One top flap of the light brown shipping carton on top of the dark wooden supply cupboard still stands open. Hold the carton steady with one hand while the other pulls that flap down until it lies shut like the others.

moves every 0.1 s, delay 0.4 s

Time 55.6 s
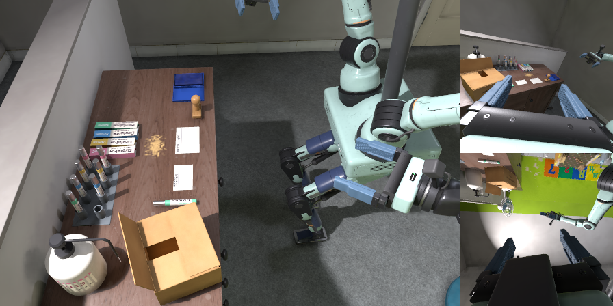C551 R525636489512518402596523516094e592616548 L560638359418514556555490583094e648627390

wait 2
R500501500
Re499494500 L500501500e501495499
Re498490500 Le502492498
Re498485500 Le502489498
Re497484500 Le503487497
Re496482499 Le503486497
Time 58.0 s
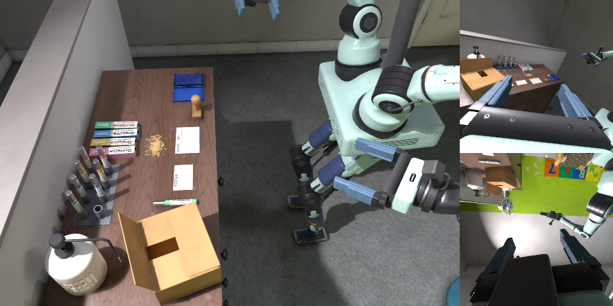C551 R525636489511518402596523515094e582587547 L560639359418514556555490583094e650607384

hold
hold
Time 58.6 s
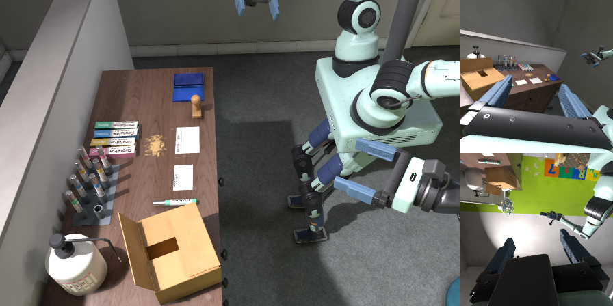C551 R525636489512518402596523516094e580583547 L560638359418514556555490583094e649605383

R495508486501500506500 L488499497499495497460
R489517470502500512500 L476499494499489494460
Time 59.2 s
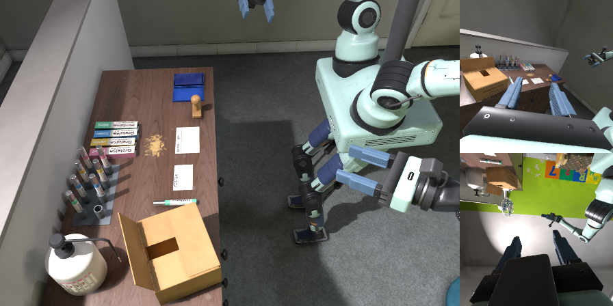C551 R524638487511519402595527516066e579583547 L557638359417516553552489585054e648604384

R479532442505501524500 L449505485497479488500
R479532441505502524500 L447506484497479488500
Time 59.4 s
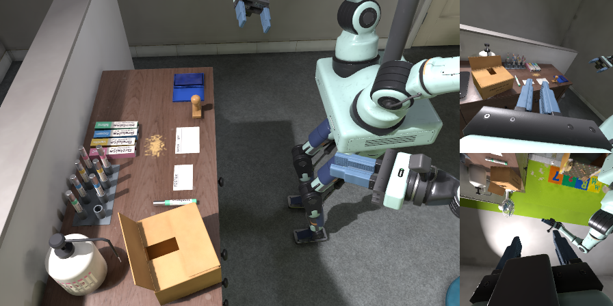C551 R521642479508522403592537516066e576584545 L551638357413522544543488590009e646600386

R478532441505502524500 L445508484496479488500
R478532441505502524500 L443510483496479489500
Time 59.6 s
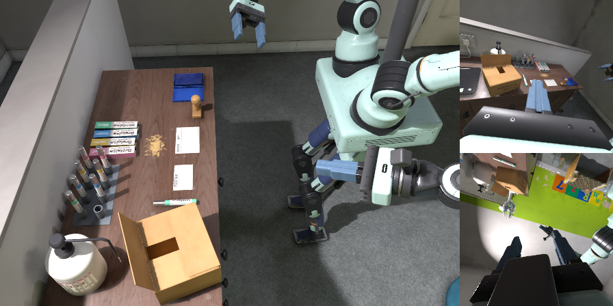C551 R517647469505526404586548517066e572585541 L543638355410528534531487594000e641595389

R478532441505501524500 L441512483496479489500
R478531442505501524500e473519461 L440515482496480490500
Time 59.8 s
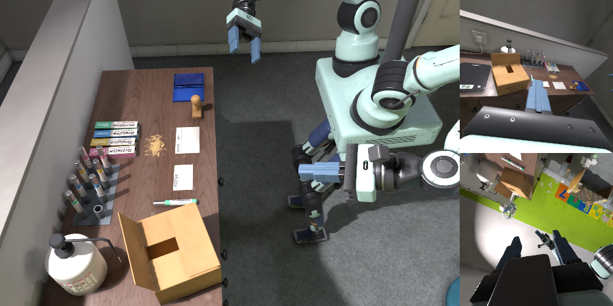C551 R513653459501529404578559519066e567586537 L534639353409535523519487597000e636591391

R477530442505502524500e475520458 L440515482495481491500
R476530442505502524500e477523456 L439515481495482491500e401497536
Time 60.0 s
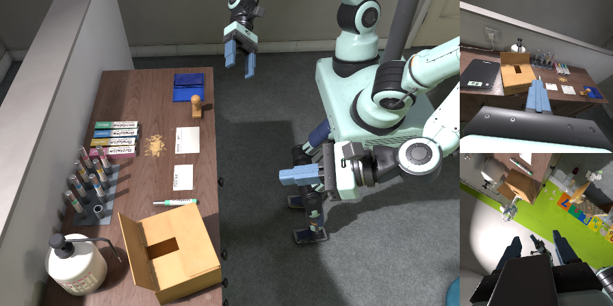C551 R510658449496532405570569520066e562589533 L525640350410542511506488599000e628588393

R476530441505502523500e480527453 L438516480495483492500
R476530441505501523500 L438520479495485493500
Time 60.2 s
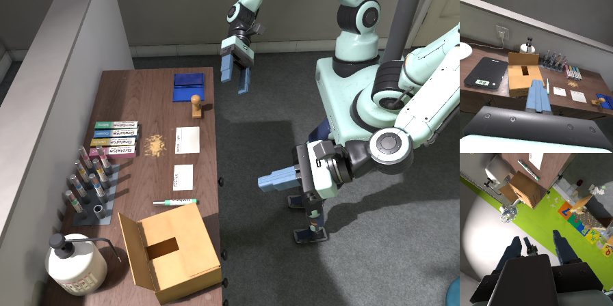C551 R506664439491533406560577522066e557592527 L515643347412548499494490599000e619585395

R477529440505501524500 L438523478495486494500
R476528440505502524500 L439523478495487495500
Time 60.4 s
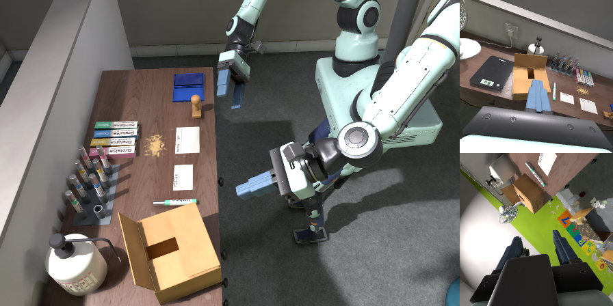C551 R502668430485535407548584524066e553595520 L505646344415552489483493598000e605583398

R475527440505502524500 L438524478496489497500
R473526440504502524500 L439524477496491498500
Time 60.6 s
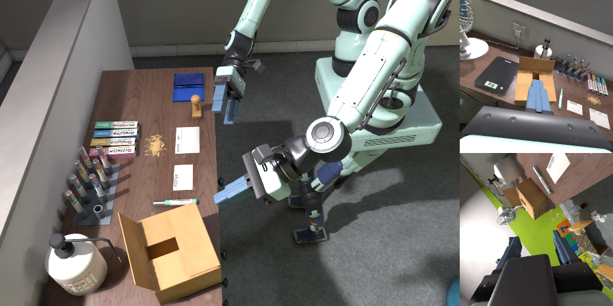C551 R498674420480535408537589526066e549599512 L495648341420556479473497596000e588583405

R474524440504501524500 L441525475496492499500
R476521446504501521500 L448523477496494500500
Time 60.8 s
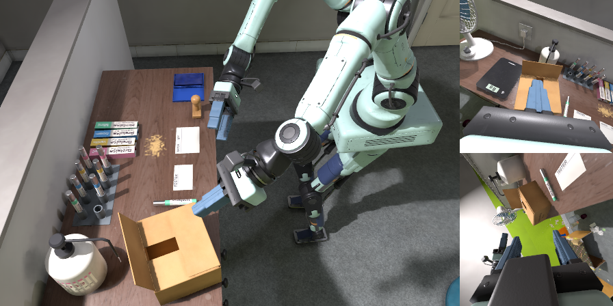C551 R494679410475535410525593529066e546605504 L485652337424558471465501594000e573588410

R480516455503501518500 L457520480497495501500
R485510468502501513500 L470513485
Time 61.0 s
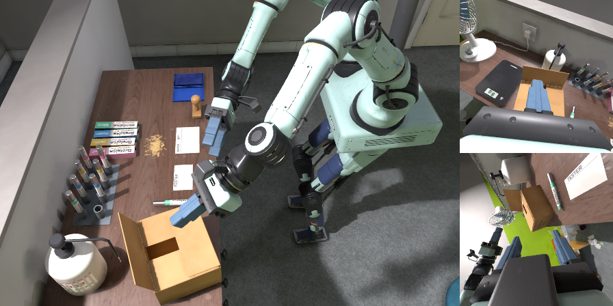C551 R489683400470534411512594532066e545611495 L474656334427559465459504591000e562596412

R490506479501501509500 L480508490498498501500
R494502489 L489503495
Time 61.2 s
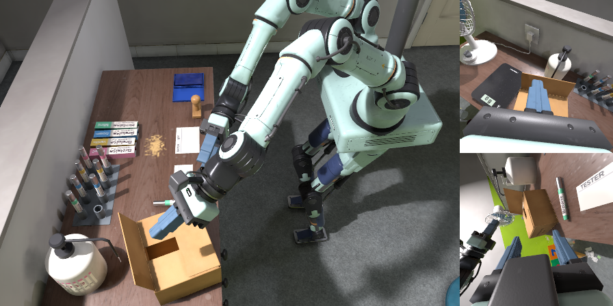C551 R485688390465532412499594534066e544619485 L464660329430559461455506589000e552606411

R497501495
hold
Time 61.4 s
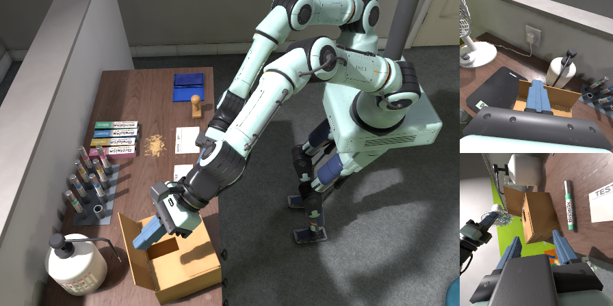C551 R482690382462530412490593536066e545626478 L457664326430558458453507588000e546616409

hold
hold
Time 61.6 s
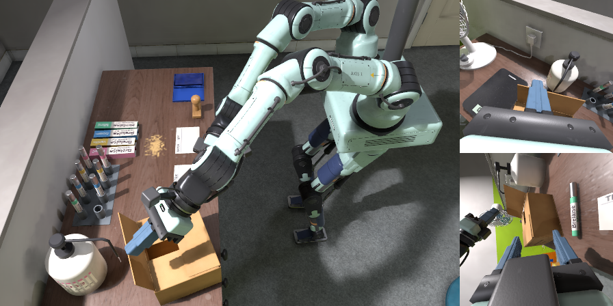C551 R480691379460529413486592537066e546631475 L454665325431558457452508587000e544621407

R497501496 L497503498
R494503492 L494506496
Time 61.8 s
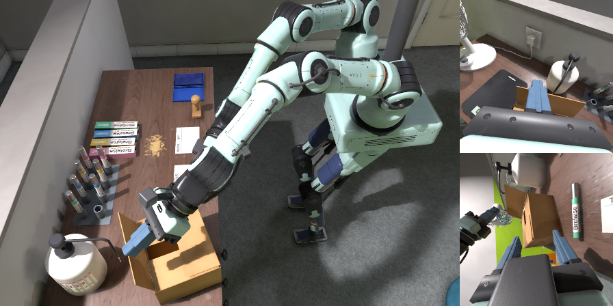C551 R480692378460528413485592537066e546632474 L454665324431557456452508587000e543623406

R491505485 L489510493
R489507481 L485513491
R487507478 L484516489
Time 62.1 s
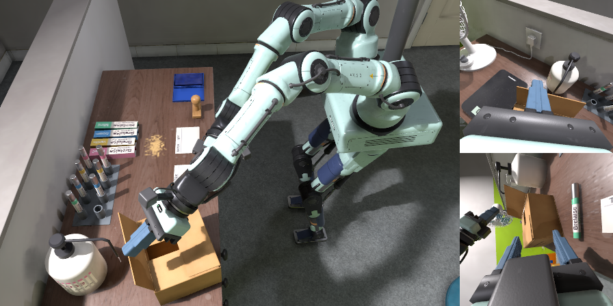C551 R480692378460528413485592537066e546632473 L454665324431557456452508587000e543623406

R487508478500501500500 L484517490500501500500
R489506482 L488514492
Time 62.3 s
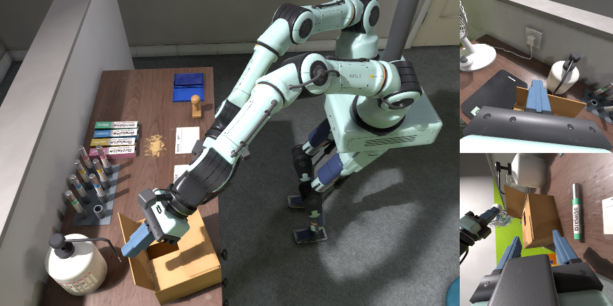C551 R479692377460528413485592537066e546634473 L453666324431557456452508587000e543625406

R493504487 L491511495
R496502493
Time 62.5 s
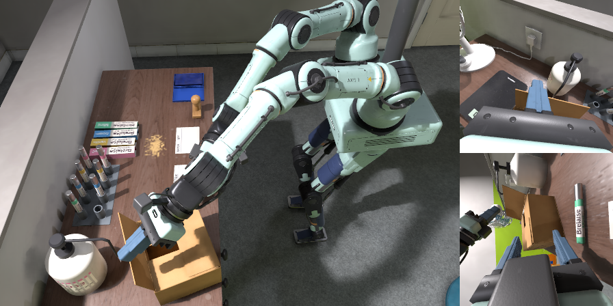C551 R477693374460528413485592537066e545639472 L451668322431557456452508587000e542629403

hold
hold
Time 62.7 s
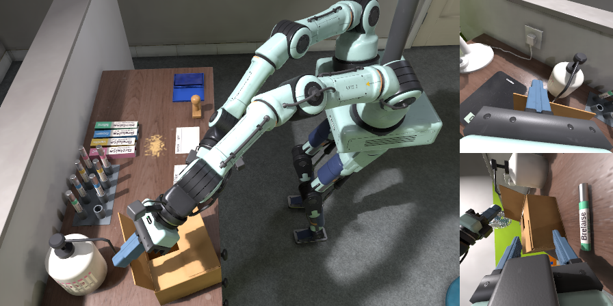C551 R475694370460528413485592537066e546645470 L448671321431557456452508587000e542636399

hold
R500500500
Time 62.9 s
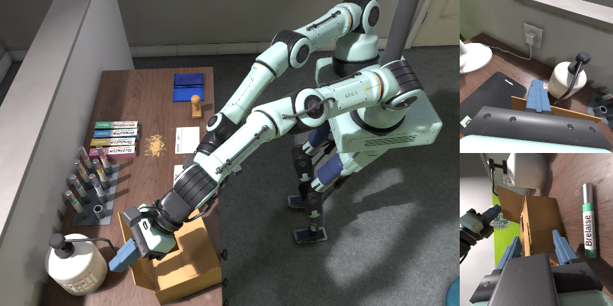C551 R474695367460528413486592537066e546651468 L446673320430557457452508588000e543641395

hold
R500500500500500501461 L501501500
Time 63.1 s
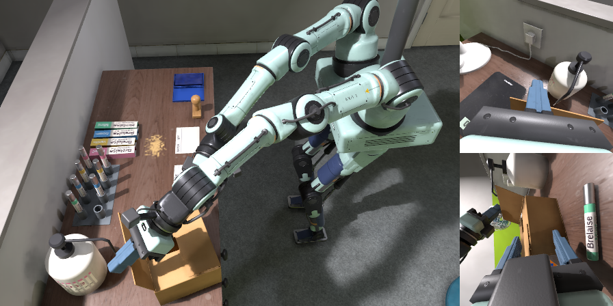C551 R473696367459528413486592537066e547653468 L445674319430557457453508588000e543643393

R501500500 L502503500
L503504500
R502507500 L505506501
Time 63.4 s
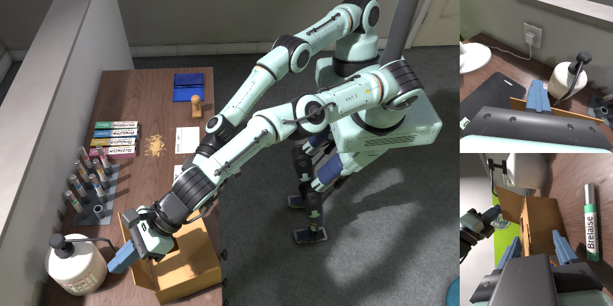C551 R473696367459528413485592537066e547654468 L445674319430557457453508588000e543643393

L507504503
L509501504
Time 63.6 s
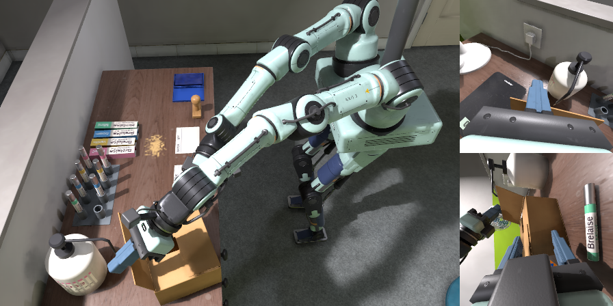C551 R473696367459528413485592537046e547654468 L446674319430557457453508588000e543642394

L515499507501500499500
L523498510502501499500e501463521
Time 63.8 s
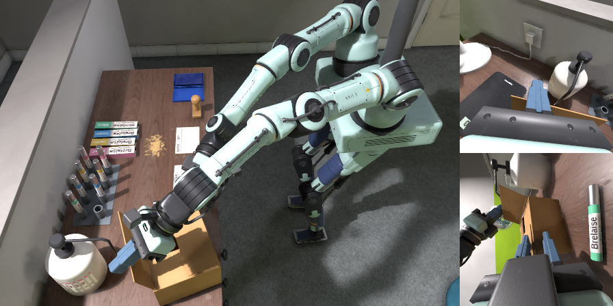C551 R473694366459527413484592536028e547653468 L446674319430557457452508588000e543641395

L530500513
L534505514502502499500
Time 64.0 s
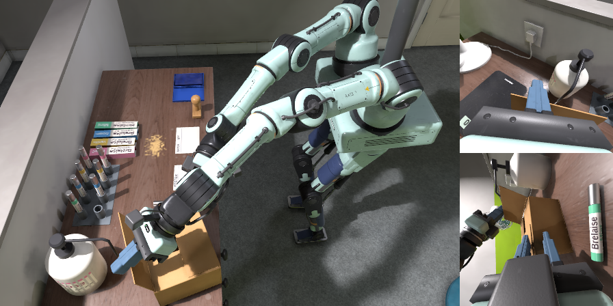C551 R473694366459527413484592536028e547653468 L447675319430557457452508588000e542639397

L533512514502502499500
L532519513502502498500
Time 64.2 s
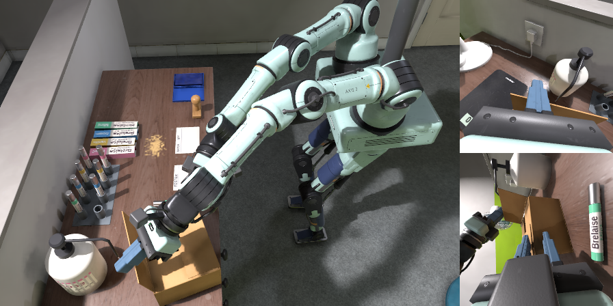C551 R473694366459527413484592536028e547653468 L449675320430557457452508588000e542635399

R500506501 L527524512502502498500
L521526510502502499500
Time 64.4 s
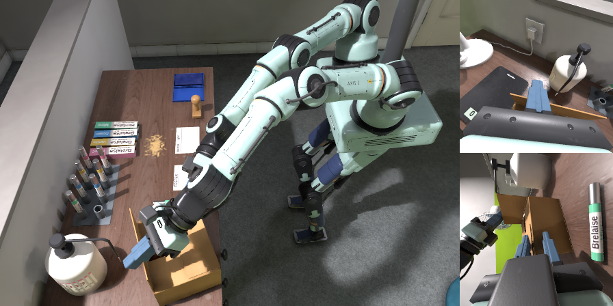C551 R473694366459527413484592536028e547653468 L454674322430558458453507588000e542627403

L515526507502502499500e501499499
L510525503502502499500
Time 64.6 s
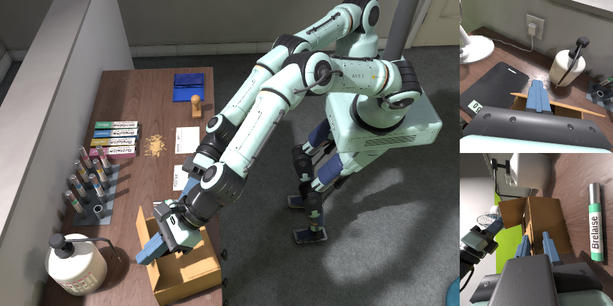C551 R473694366459527413484592536028e547653468 L460676325430558459454507589000e545620405

L505521502
L502516500
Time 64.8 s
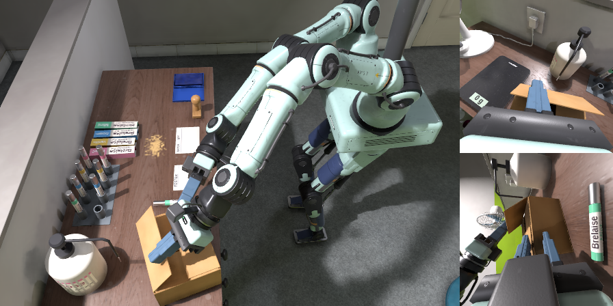C551 R473694366459527413484592536028e547653468 L465679327430559461455506589000e547616405

L500509500
hold
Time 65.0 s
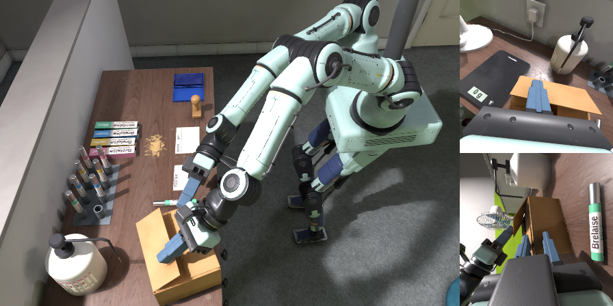C551 R473694366459527413484592536028e547653468 L468684328430560462456505590000e548615405

L501502501
L502496502
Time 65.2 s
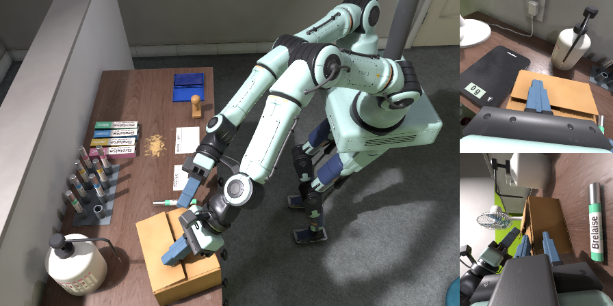C551 R473694366459527413484592536028e547653468 L469688328430561463457505590000e547617405

L504489502
L506480503
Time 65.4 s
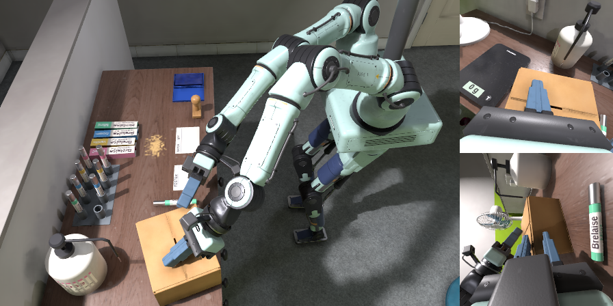C551 R473694366459527413484592536028e547653468 L469689328429561464457505590000e547617404

L506479503
R500506500 L504486502
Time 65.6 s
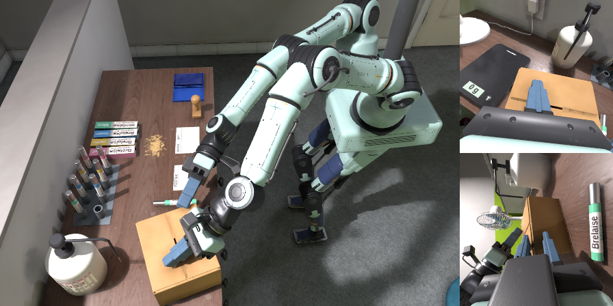C551 R473694366459527413484592536028e547653468 L469689329429561464457504590000e547617404

hold
hold
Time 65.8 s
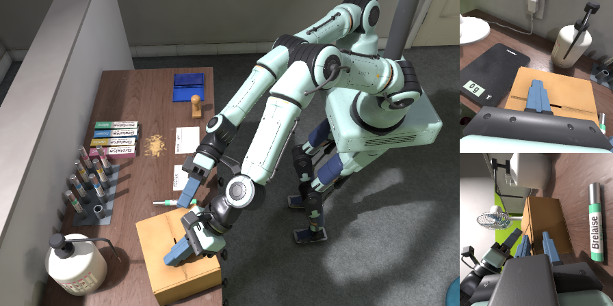C551 R473694366459527413484592535028e547653468 L470688329430561464457505590000e548616405

hold
hold
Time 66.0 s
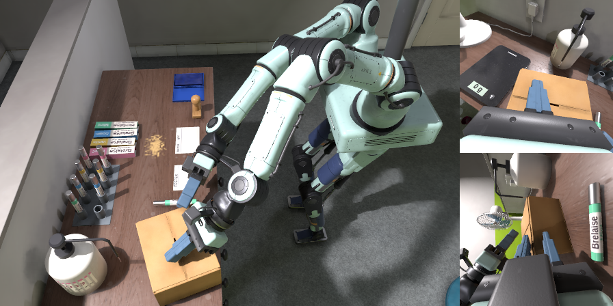C551 R473694366459527413484592536028e547653468 L471684330429561464457505590000e549613406

hold
L499501499
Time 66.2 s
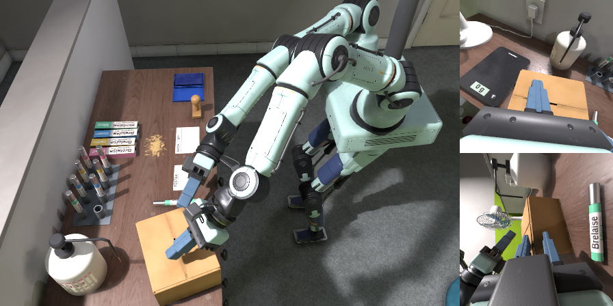C551 R473694366459527413484592536028e547653468 L471682330430561464457505590000e550611406

hold
hold
L499501499
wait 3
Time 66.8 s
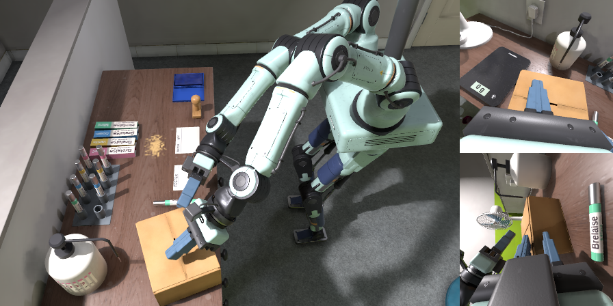C551 R473694366459527413484592536028e547654468 L471682330430561464457505590000e550612406

R503504507502500499540 L504496502500500500540
R507500515502500499540 L510491505500500500540
R513494528502500499540 L518481509500500500540
R519487538501500500540 L524473513500500500540e522468511
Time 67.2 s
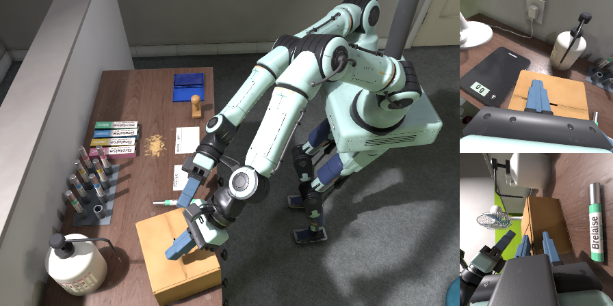C551 R473694366459527413484592536028e547654468 L471682330430561464457505590000e550612406

R522480545501500500540 L528466515500500500540e528463512
R521474545500500501540 L528464515501500500526e532463511
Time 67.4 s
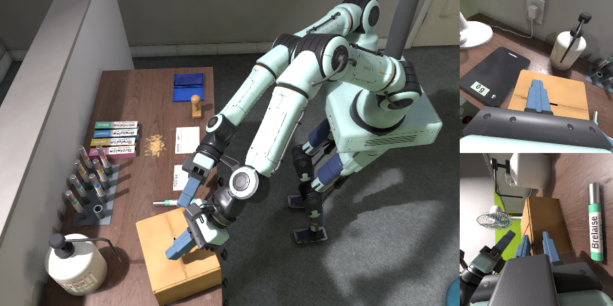C551 R474694367459527413485592536028e547653468 L472682330430561464457505590012e550611406

R517478538501500500540 L523470512
R512484528501500500534 L516479509
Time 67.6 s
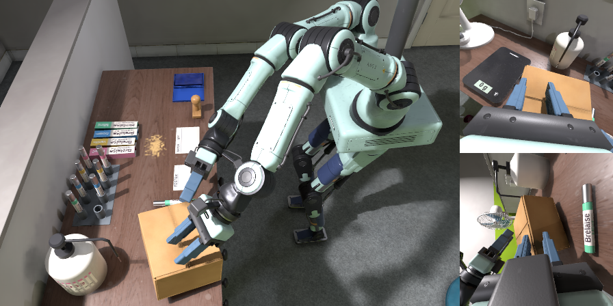C551 R476693371459528413485592536027e545645470 L475679331430561464457505590054e552608407

R507491515 L509489505
hold
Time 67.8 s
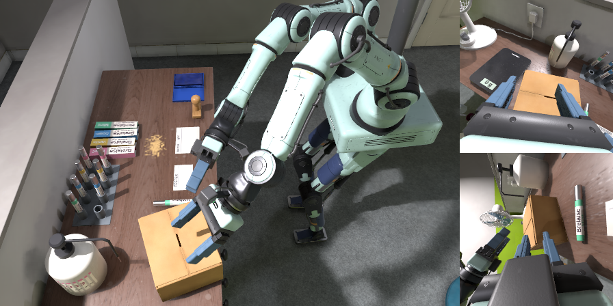C551 R480689379459528413485592536044e545633474 L480673334429561463457505590093e557602409

hold
hold
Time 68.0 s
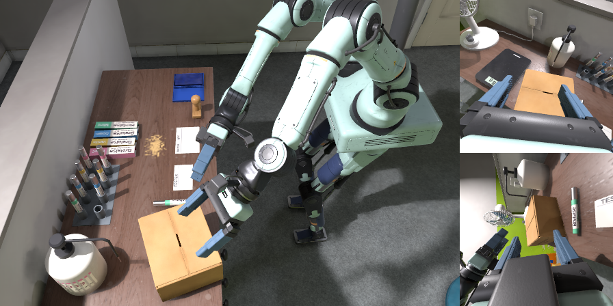C551 R482686386459528413485592537083e546624479 L484667336429561464457504590094e562596410

hold
hold
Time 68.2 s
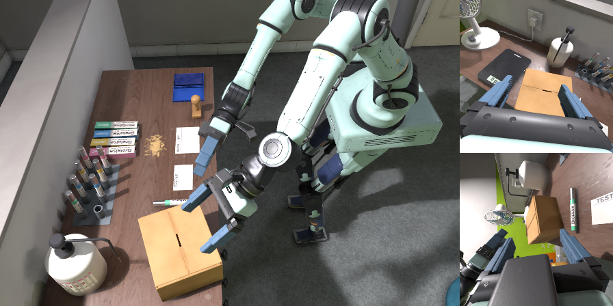C551 R484684388459528413485592537094e547620481 L485665337429561464457504590094e565593411

hold
hold
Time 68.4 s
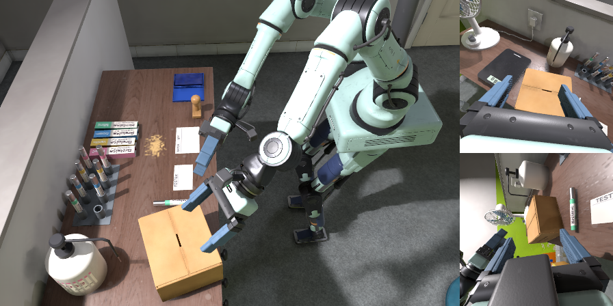C551 R484684388459528413485592537094e547619481 L485665337430561464457504590094e566593411

hold
hold
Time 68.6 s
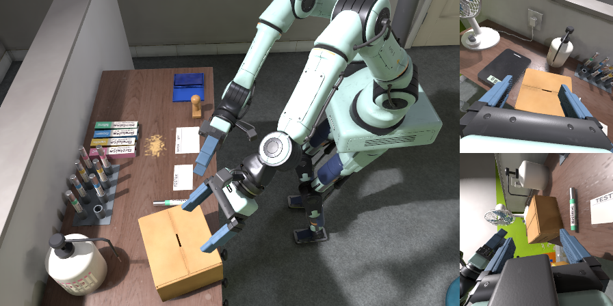C551 R484684388459528413485592537094e547619481 L485665337430561464457504590094e566593411

hold
hold
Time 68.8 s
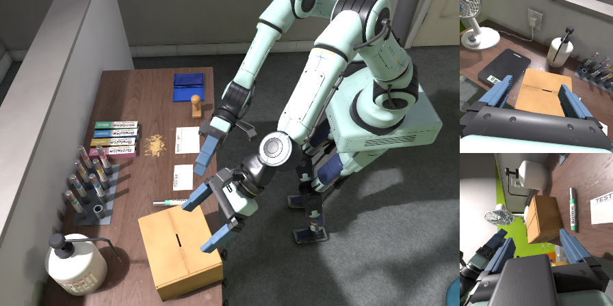C551 R484684388459528413485592537094e547619481 L485665337430561464457504590094e566593411

hold
hold
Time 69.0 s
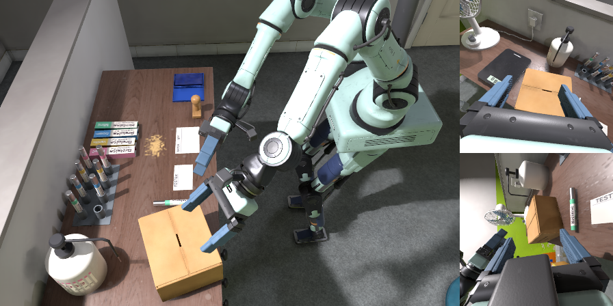C551 R484684388459528413485592537094e547619481 L485665337430561464457504590094e566593411

done
